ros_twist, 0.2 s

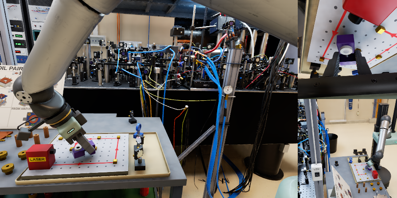R 490 -355 55, -42 -26 -87, 53 -85 0, 31. Camera 357 80 334, -12 -96 -27, -99 11 4

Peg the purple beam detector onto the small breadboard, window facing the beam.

twist: {linear: {x: 0.013, y: 0.008, z: 0.021}, angular: {x: 0.40, y: -0.64, z: -0.01}}
gripper: {position: 0.000}
